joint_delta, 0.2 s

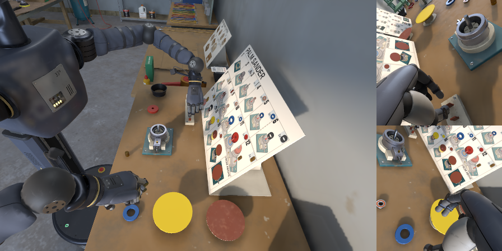R joints 71 76 -66 124 92 -60 -3, 443 -239 152, 0 0 -100, 64 77 0, 60, tips 15 9 124, 24 84 126, 6 84 125, -10 40 66, -22 39 59. L joints 84 60 -94 91 118 -57 -58, 527 251 62, -1 -1 -100, -21 98 -1, 5, tips 15 -32 124, 16 -60 125, 6 -44 74, -10 -40 65, -22 -39 59. Torso joints 681. Base. Camera 624 -430 656, -10 70 -70, 98 20 6

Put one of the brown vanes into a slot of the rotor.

R500499500500500500500500t500500500i500500500m500500500r500500500l500500499 L500500499501498501501499t500499501i500501501m500501501r500500501l500500501 B500500500
